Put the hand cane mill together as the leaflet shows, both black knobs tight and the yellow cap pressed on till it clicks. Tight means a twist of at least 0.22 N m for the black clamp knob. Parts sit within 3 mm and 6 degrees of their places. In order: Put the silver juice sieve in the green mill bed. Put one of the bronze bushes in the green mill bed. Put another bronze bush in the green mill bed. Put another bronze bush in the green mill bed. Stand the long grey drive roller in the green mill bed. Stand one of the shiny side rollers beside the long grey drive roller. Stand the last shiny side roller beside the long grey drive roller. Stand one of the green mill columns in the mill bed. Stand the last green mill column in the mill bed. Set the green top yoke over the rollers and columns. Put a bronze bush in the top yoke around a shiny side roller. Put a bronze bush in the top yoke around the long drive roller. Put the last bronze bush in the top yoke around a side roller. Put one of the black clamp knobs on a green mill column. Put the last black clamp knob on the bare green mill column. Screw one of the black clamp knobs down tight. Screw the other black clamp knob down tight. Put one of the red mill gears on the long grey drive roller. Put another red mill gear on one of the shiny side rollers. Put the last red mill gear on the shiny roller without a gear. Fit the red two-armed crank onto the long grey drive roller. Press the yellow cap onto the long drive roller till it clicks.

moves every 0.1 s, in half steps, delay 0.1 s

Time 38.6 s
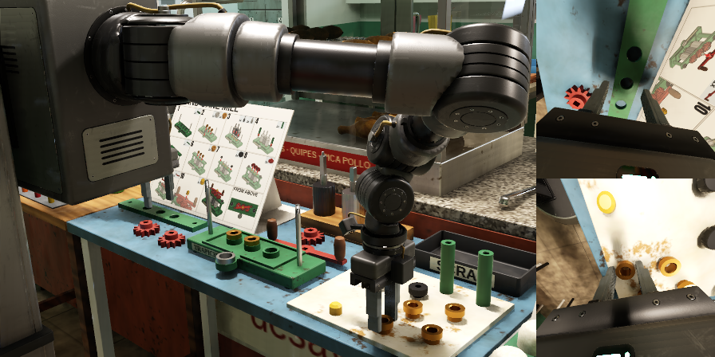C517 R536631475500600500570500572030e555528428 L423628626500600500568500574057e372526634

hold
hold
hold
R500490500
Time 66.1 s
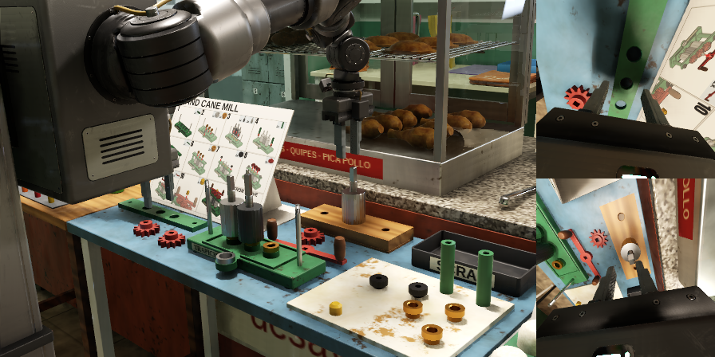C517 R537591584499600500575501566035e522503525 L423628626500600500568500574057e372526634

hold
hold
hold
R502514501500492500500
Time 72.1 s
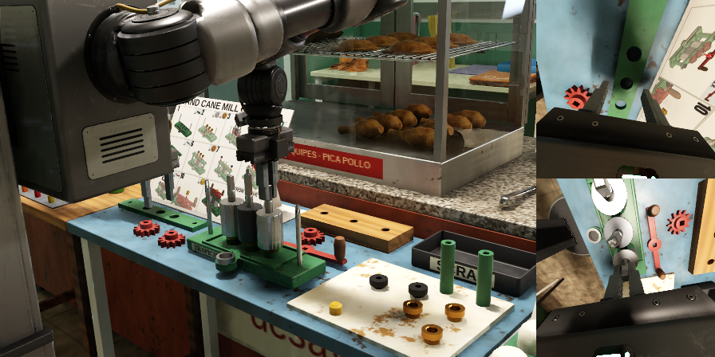C517 R492599543500600500570500572011e536503511 L423628626500600500568500574057e372526634

hold
R498492499
hold
hold
hold
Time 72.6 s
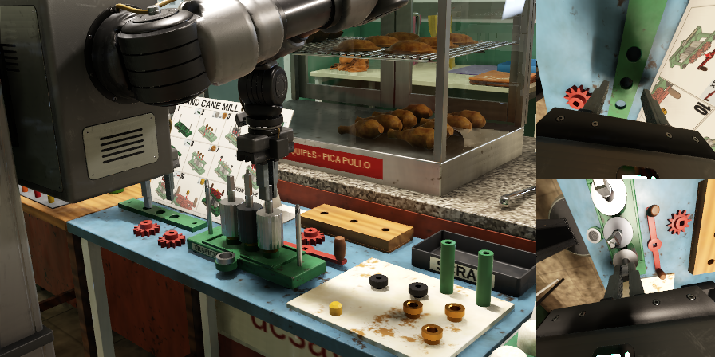C517 R492599543500600500570500572011e536503511 L423628626500600500568500574057e372526634

R498498499500500500514
R498500499500500500510
hold
hold
R501498498
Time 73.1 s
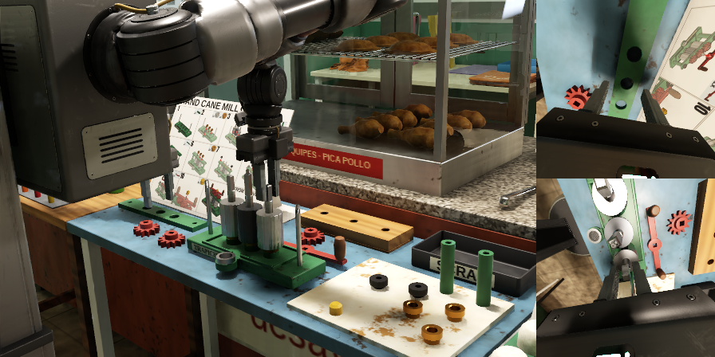C517 R492599543500600500570500572021e536503511 L423628626500600500568500574057e372526634

R501490498
R500478500
R498466499
R503458497500500500521
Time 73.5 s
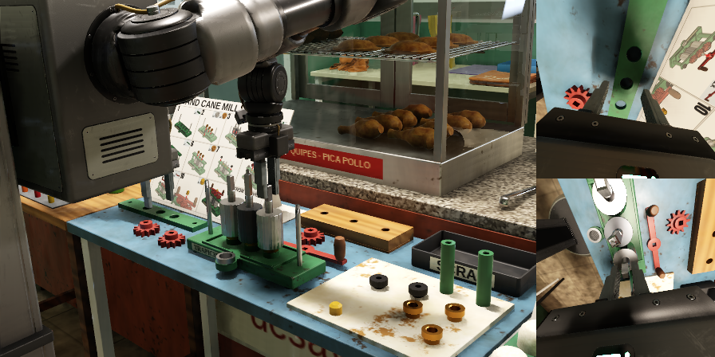C517 R492597543500600500570500572021e536501510 L423628626500600500568500574057e372526634

R525458487
R549466477
R576482465
R595498455e547494416
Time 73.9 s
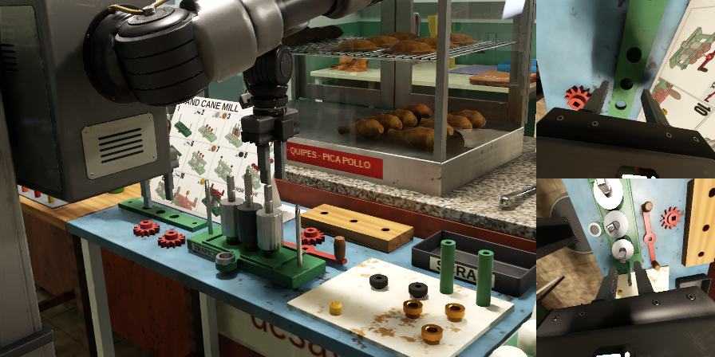C517 R496589541500600500570500572036e539495504 L423628626500600500568500574057e372526634

R602510451
R600516452
R596520454
R599522454
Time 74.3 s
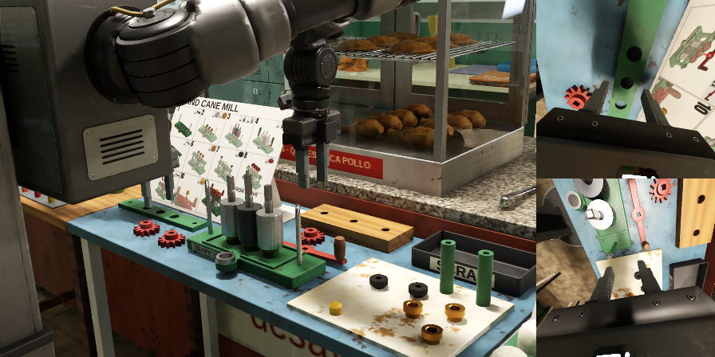C517 R516590531499600500569500572042e549496486 L423628626500600500568500574057e372526634

R599522454
R600524452e521518428
R600526452e515514434
R599526454
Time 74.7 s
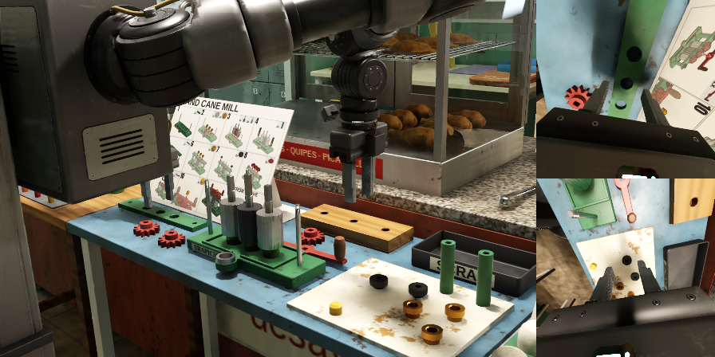C517 R536595522499600500569501572042e555501470 L423628626500600500568500574057e372526634

R598528455
R595526455
R587524459
R575520462500500497500
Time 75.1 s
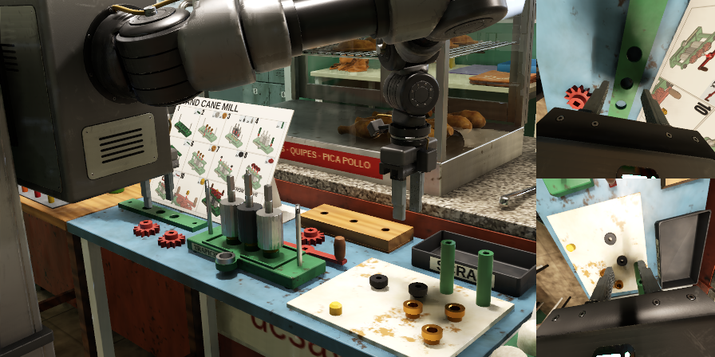C517 R556601513499600500569501572042e557505458 L423628626500600500568500574057e372526634

R559516472
R541512480
R521506492
hold
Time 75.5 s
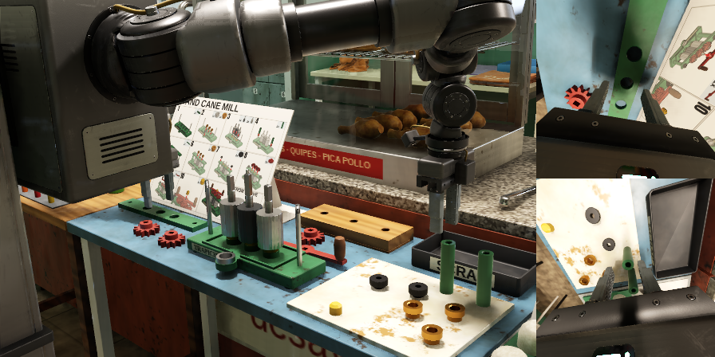C517 R569604506500600500569500572042e558508453 L423628626500600500568500574057e372526634

hold
hold
hold
hold
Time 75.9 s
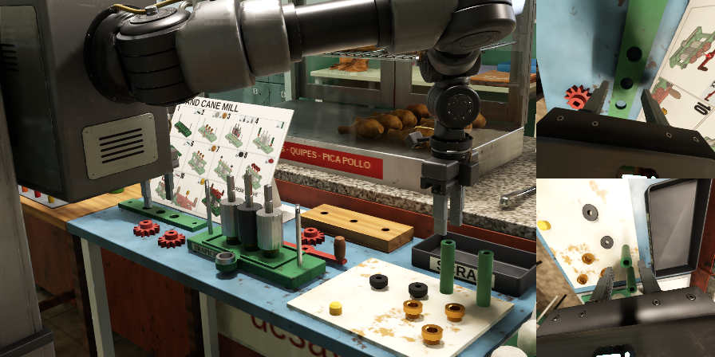C517 R569605506500600500569500572042e558508453 L423628626500600500568500574057e372526634

R502500501
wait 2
R500502500
R500514500
R500528500e501508508
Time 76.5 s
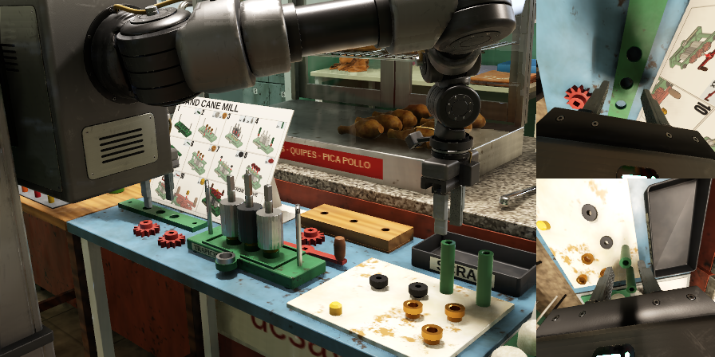C517 R570605506500600500569500572042e558508453 L423628626500600500568500574057e372526634

R501538498
R501542498
R500538500
R500532500500500500491
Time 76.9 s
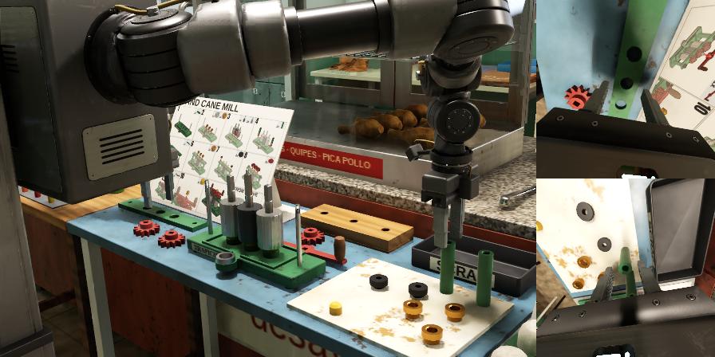C517 R570612506500600500569500572042e558511455 L423628626500600500568500574057e372526634

R500522500
R500514500
R498508499
hold
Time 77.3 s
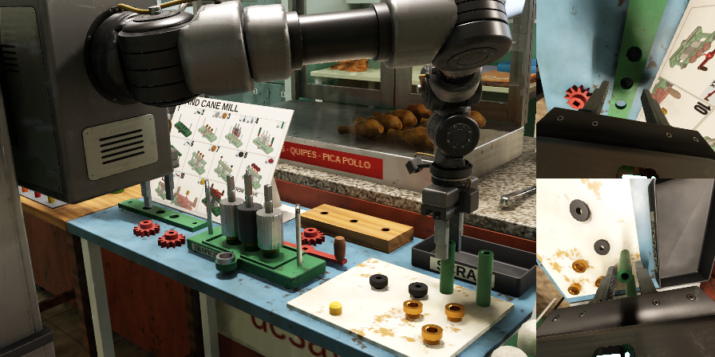C517 R570617506500600500569500572033e558514456 L423628626500600500568500574057e372526634

hold
R500498500500500500467
hold
hold
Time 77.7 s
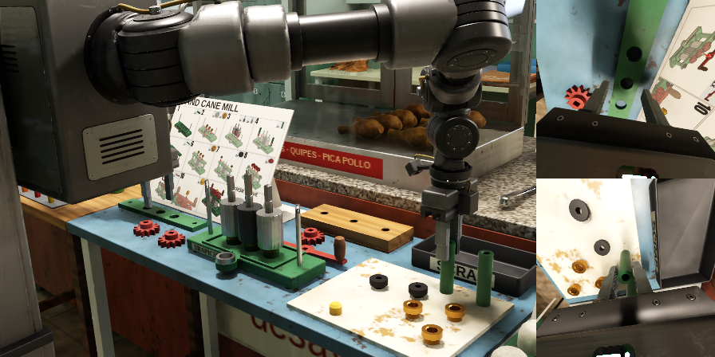C517 R570617506500600500569500572024e558514456 L423628626500600500568500574057e372526634

hold
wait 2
R500488500
R500476500
R499460502
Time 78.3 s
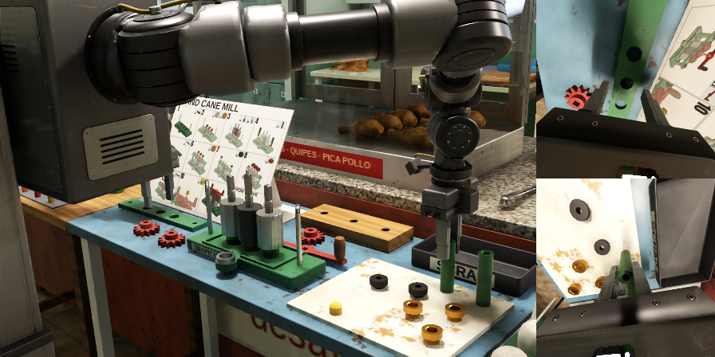C517 R570616506500600500569500572024e558514456 L423628626500600500568500574057e372526634

R495450503
R477442514
R455438527
R433436540
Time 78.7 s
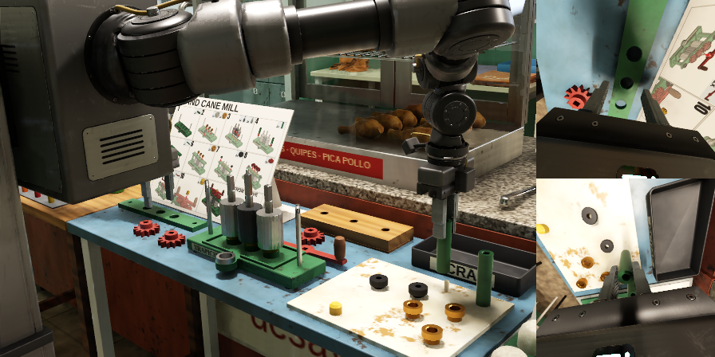C517 R567606508500600500569500572024e558509454 L423628626500600500568500574057e372526634

R421432548
R413434554
R413436554
R409440556e480448562
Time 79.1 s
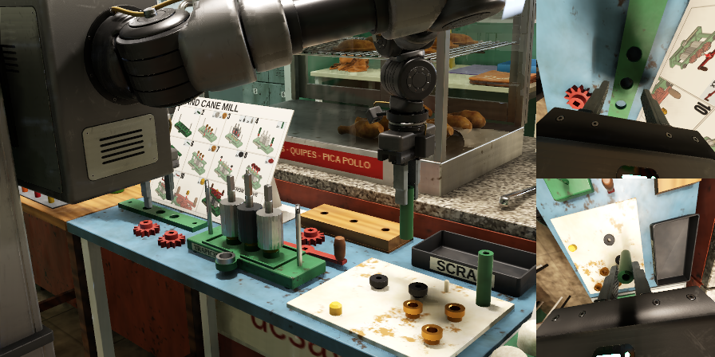C517 R551593518501600500569500572024e556502460 L423628626500600500568500574057e372526634

R407442557e473436567
R407444557e468444573
R405446557e467454572
R405450557e462460573
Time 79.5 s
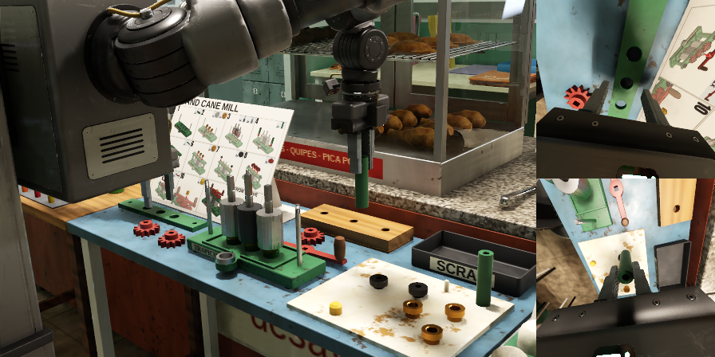C517 R533582529500600500569500572024e552491474 L423628626500600500568500574057e372526634

R405452557e458462575
R403456559e453466578
R402460560e442456579
R402466560e432452578
